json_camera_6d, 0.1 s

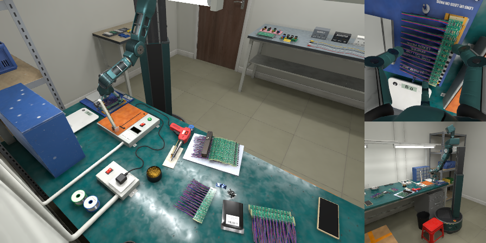R -490 -132 1300, -12 63 77, 56 68 -47, 115, tips 0 -60 153, 61 35 153, -59 34 154. Base. Camera 1560, 0 -75 -66
{"arm": {"position": [-0.490, -0.132, 1.300], "rotation": [0.819, -0.376, 0.435, 0.563, 0.677, -0.475], "gripper": 0.115, "thumb": [0.000, -0.060, 0.153], "index": [0.061, 0.035, 0.153], "middle": [-0.059, 0.034, 0.154]}, "base": [0.000, 0.000, 0.000]}

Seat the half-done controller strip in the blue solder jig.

{"arm": {"position": [-0.490, -0.130, 1.302], "rotation": [0.819, -0.373, 0.437, 0.563, 0.674, -0.479], "gripper": 0.100, "thumb": [0.000, -0.060, 0.154], "index": [0.048, 0.028, 0.154], "middle": [-0.049, 0.028, 0.155]}, "base": [0.000, 0.000, 0.000]}
